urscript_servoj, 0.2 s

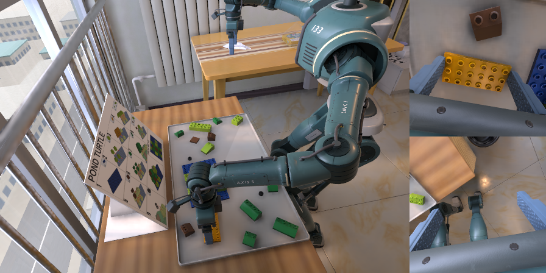R joints 96 52 -79 110 -81 103 -120, 420 -220 255, 0 0 -100, 0 -100 0, 110. L joints 39 74 -50 76 81 -78 13, 412 553 23, -1 -1 -100, 26 -96 0, 93. Torso joints 342. Base. Camera 286 943 700, 20 -74 -64, -98 -19 -8
servoj([1.6740, 0.9071, -1.3854, 1.9229, -1.4160, 1.7975, -2.1018]) # right
rq_move(0) # right
servoj([0.6813, 1.2982, -0.8770, 1.3228, 1.4113, -1.3562, 0.2286]) # left
rq_move(40) # left
set_torso([0.342])
set_base([0.000, 0.000, 0.0000])

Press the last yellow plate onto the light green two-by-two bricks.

servoj([0.6804, 1.2968, -0.8777, 1.3209, 1.4111, -1.3544, 0.2279]) # left
rq_move(133) # left
set_base([0.000, 0.000, 0.0001])
